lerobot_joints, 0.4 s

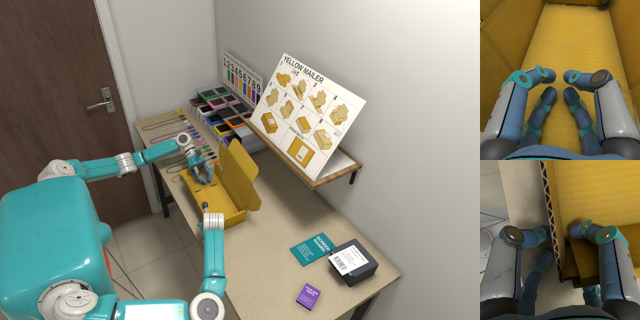R joints 68 36 -59 94 -100 67 -62, 492 -26 869, 10 49 -87, 63 -71 -33, 31, tips 0 -22 123, 24 0 124, 0 22 123, -22 0 123. L joints 48 36 -14 65 -81 84 -114, 582 213 903, 11 -86 -50, -66 -43 61, 15, tips 0 15 123, 15 0 123, 0 -14 123, -15 0 123. Torso joints 388. Base. Camera 242 -761 1900, 35 67 -65, 89 -46 0
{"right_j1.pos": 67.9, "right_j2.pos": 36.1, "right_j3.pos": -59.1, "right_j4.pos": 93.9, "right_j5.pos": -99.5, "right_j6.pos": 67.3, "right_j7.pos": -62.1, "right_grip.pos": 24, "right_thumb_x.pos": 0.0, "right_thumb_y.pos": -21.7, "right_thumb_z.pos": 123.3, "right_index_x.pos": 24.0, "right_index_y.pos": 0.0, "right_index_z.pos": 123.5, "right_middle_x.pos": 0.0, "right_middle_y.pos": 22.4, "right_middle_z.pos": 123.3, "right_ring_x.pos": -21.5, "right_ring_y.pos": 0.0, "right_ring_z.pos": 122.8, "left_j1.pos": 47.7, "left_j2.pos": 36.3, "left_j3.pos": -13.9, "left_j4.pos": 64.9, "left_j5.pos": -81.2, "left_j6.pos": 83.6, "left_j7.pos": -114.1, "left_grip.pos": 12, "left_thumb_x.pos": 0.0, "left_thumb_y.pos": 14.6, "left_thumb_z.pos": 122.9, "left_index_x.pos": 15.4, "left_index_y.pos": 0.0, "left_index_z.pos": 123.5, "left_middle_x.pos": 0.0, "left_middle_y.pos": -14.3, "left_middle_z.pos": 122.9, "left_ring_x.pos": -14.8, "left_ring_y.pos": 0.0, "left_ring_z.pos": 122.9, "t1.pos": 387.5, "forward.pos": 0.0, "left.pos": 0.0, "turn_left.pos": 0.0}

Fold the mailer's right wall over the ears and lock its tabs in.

{"right_j1.pos": 66.6, "right_j2.pos": 35.6, "right_j3.pos": -59.3, "right_j4.pos": 92.6, "right_j5.pos": -98.6, "right_j6.pos": 66.7, "right_j7.pos": -63.1, "right_grip.pos": 19, "right_thumb_x.pos": 0.0, "right_thumb_y.pos": -21.8, "right_thumb_z.pos": 123.3, "right_index_x.pos": 15.0, "right_index_y.pos": 0.0, "right_index_z.pos": 121.5, "right_middle_x.pos": 0.0, "right_middle_y.pos": 15.9, "right_middle_z.pos": 121.5, "right_ring_x.pos": -22.6, "right_ring_y.pos": 0.0, "right_ring_z.pos": 123.8, "left_j1.pos": 50.1, "left_j2.pos": 40.3, "left_j3.pos": -9.6, "left_j4.pos": 65.6, "left_j5.pos": -78.8, "left_j6.pos": 89.6, "left_j7.pos": -111.2, "left_grip.pos": 14, "left_thumb_x.pos": 0.0, "left_thumb_y.pos": 15.0, "left_thumb_z.pos": 123.1, "left_index_x.pos": 14.9, "left_index_y.pos": 0.0, "left_index_z.pos": 123.0, "left_middle_x.pos": 0.0, "left_middle_y.pos": -16.9, "left_middle_z.pos": 123.6, "left_ring_x.pos": -14.9, "left_ring_y.pos": 0.0, "left_ring_z.pos": 123.0, "t1.pos": 387.7, "forward.pos": 0.1, "left.pos": 0.0, "turn_left.pos": 0.0}
